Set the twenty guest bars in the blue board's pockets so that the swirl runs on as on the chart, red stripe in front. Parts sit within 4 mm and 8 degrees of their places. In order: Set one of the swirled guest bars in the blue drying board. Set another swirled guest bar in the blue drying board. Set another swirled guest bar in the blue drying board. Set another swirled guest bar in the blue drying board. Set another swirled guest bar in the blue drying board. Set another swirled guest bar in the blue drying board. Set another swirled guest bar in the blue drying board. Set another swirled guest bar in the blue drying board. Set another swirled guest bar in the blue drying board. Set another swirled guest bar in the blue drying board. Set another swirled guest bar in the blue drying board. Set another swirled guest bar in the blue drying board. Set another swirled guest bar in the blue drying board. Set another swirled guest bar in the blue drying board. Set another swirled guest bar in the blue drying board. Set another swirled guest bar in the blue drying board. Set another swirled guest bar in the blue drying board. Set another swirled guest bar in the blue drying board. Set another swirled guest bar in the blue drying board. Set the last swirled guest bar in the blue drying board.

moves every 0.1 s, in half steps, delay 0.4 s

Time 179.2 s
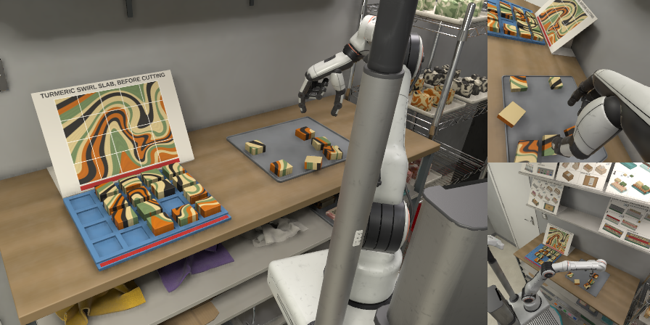C532 R570642569500600493402501519052t521516677i522616678m509562606r486557594l470555584e584568470

R495512454465506506500
R495522454465506506500
R496540455465506506500
R496564459468506506500
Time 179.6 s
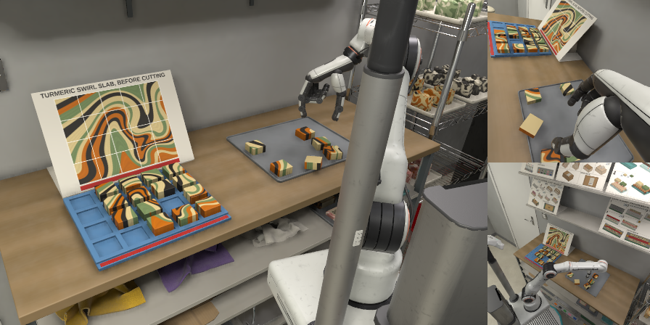C532 R568642559496596472403503523052t521516677i522616678m509562606r486557594l470555584e585570474

R495578466475504504500
R497580478484502501500
R498564489493502500500
R500548493497502498500
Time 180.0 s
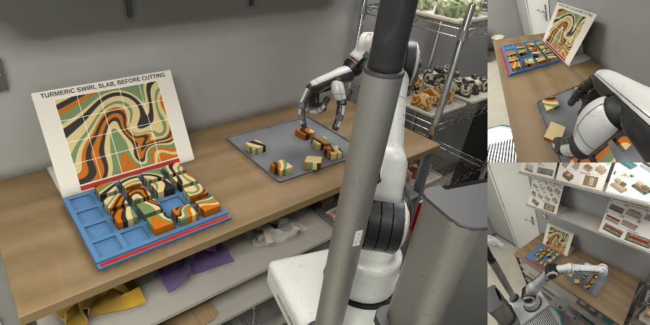C532 R567647548490586449404505526052t521516677i522616678m509562606r486557594l470555584e586573477

R500526497
R500508497
hold
hold
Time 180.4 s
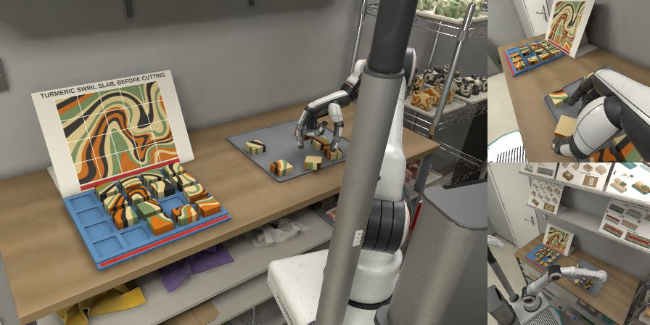C532 R566665543488577438404507528052t521516677i522616678m509562606r486557594l470555584e587579483

hold
R495512496t500505500i500498500
R491526496t500509499i500494500m500500497r500500498l500500498
R492532497t500504500i500496500m500501500r499500500l500500501
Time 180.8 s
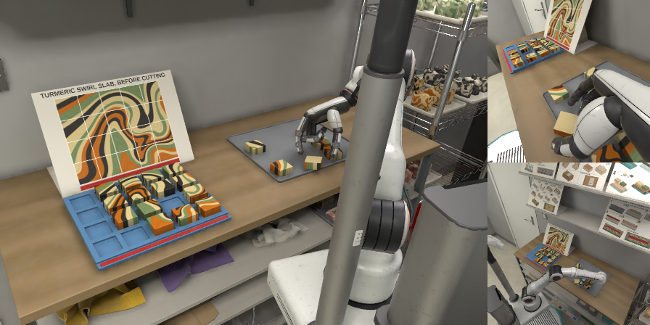C532 R566667543488577438404508528052t521516677i522616678m509562606r486557594l470555584e587579483

R498530499t500503500i500497500m500501500r499500500l501500500
R500524497t500500501m500500502r500500501l500500501
R500518497t500503500i500497500m500499500r500500499
R500510497t500501500i500498500m500499500r500500501
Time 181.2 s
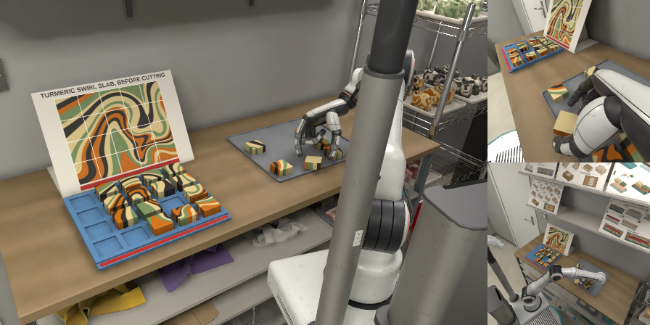C532 R565671542488577438404508528043t521523676i522612678m509562604r486557593l470555583e587580484

R501504498t500506500i500496500r500500501
Ri500496500
Rt500505500i499496500
Rt500505500i499496500
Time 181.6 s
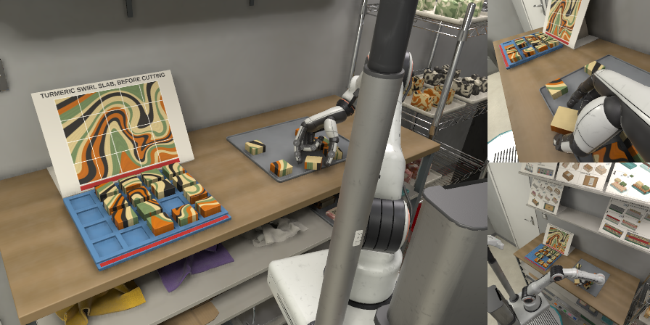C532 R565676542488577438404508528042t521523677i522610678m509562605r486557594l470555585e587581486

R500500497t500505500i500495500r500500499
Rt500505500i500495500
Rt500505500i500495500
Rt500501500i500499500
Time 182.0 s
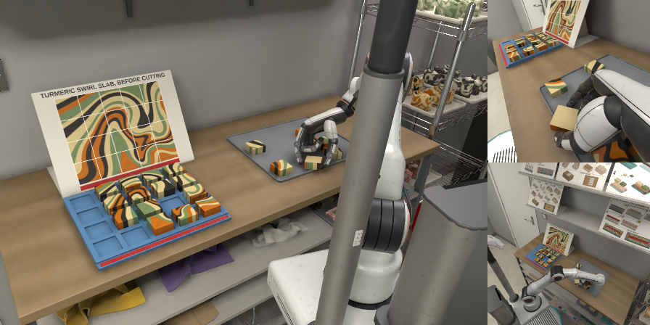C532 R565676542488577438404508528033t522529677i522607678m509561605r486557594l469555585e587581486

Rt500505499i500494499m500500499r500500499l501500499
R501498498t501509498i501489498m500500496r500500496l501501496
R501480498t501512497i501486497m500500495r500500496
R500464497500502500500m500500495r500500496l501501496
R497466500508514506500t501513497i501487498m500500495r500500496l501501497
R496480505512526511500m500500496r500501496l501501497
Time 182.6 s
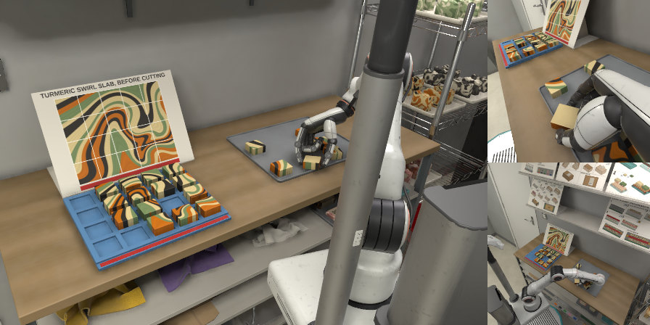C532 R565676542488577438404508528027t521534677i522604678m509561604r486557593l470555584e587581486

R495486506512534507500m500500496r500501496l500501497
R492488507513536500500m500500496r500501496l500501497
R490486507514536495500m500500496r500501496l500501497
R488486506513536492500m500501496r499501496l500501497
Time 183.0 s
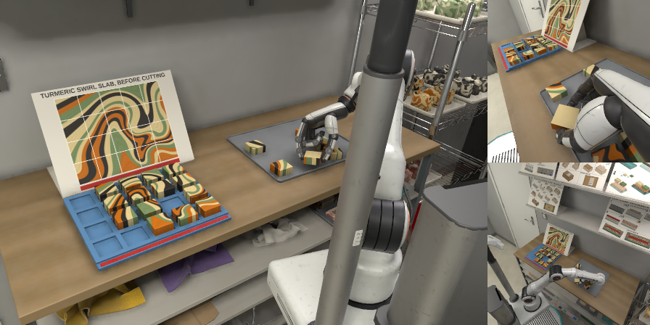C532 R564671543482579442406504535026t521535676i521603678m509562597r486557587l470557579e589577481

R487486508513536490500
R487486508514536488500m500502498r499502498l500501498
R484488508516534485500
R482488507516532482500
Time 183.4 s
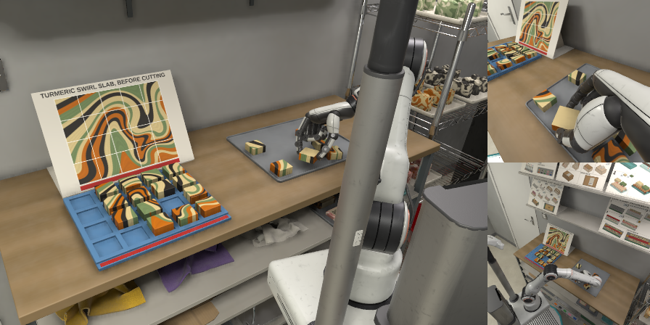C532 R562669546468584455419500558026t521535676i521603678m509562592r486558582l470559574e587568469

R481488508517530480500
R481490508516530479500
R480492510515528476500
R477492510516526475500
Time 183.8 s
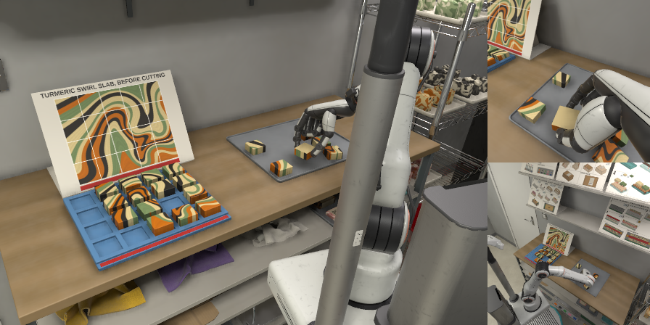C532 R559667549467589470434501575027t521535676i521603678m509564589r485560580l469560572e584561458

R476492512516524472500
R477494510514522471500
R479496512513516472500
R479494512512512474500
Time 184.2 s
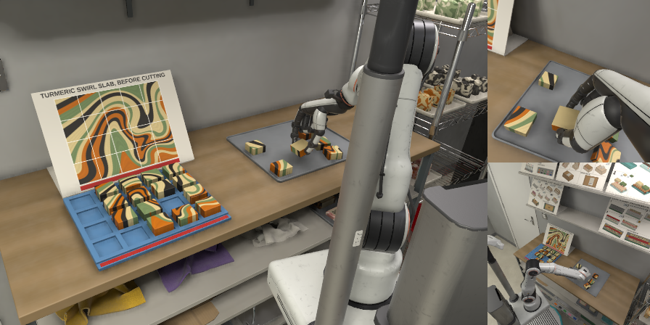C532 R555666552478597487454501589027t521535676i521603678m509564589r485560580l469560572e577555441

R480496510510510477500
R481498508508508479500
R485498506507506480500
R485498506507506480500
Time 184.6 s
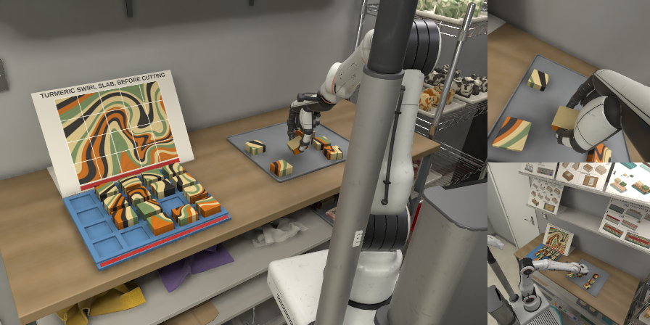C532 R551666555497600498468501595027t521535676i521603678m509564589r485560580l469560572e574554435

R484500508506506479500
R484502508504504478500
R483504510506504475500
R482504511506504472500
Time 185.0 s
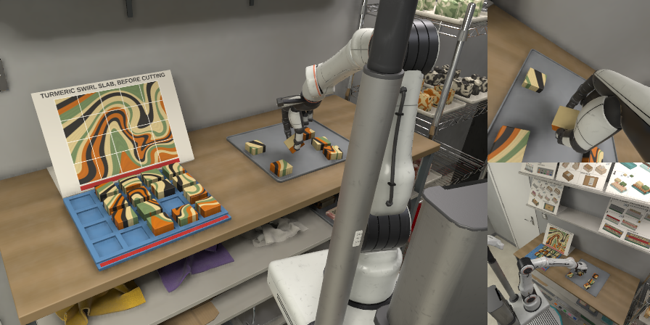C532 R549666557512599503475500597027t521535676i521603678m509564589r485560580l469560572e572554435

R479506512507504468500
R479508512508502463500
R479508512509502462500
R479510512509500462500
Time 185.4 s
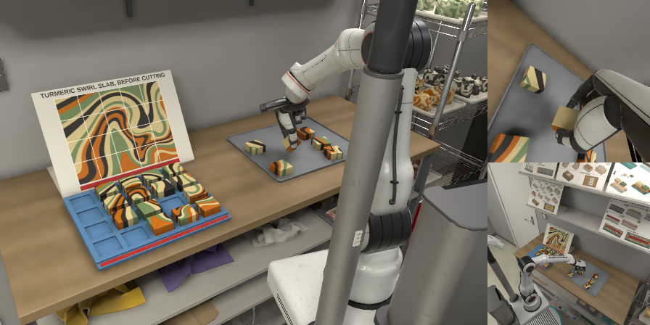C532 R546666560529595506479500598027t521535676i521603678m509564589r485560580l469560572e568555439

R479512512509498462500t500512498r500501499
R482512511507496460500
R483514510506496465500
R487514508507496468500
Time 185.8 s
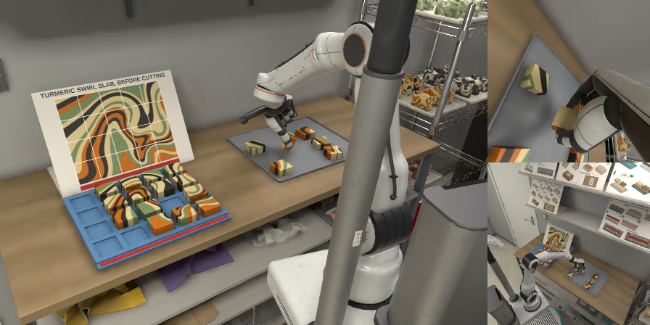C532 R542667563553584510481500598027t522535676i521603678m509564589r485560580l469560572e560558448

R491510506505496474500
R493506502503496482500
R497500500502498491500
hold
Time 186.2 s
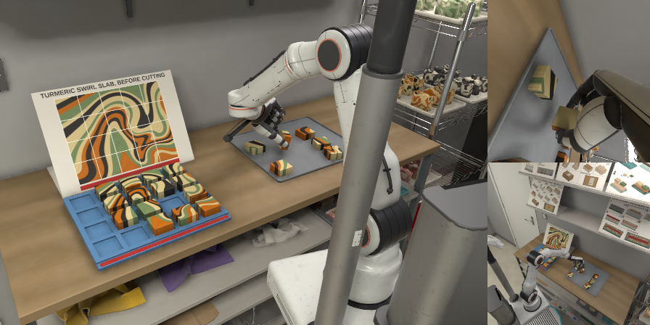C532 R539669566571569515480500598027t521535677i521603678m509564589r486561579l469560572e552562454

hold
hold
hold
hold
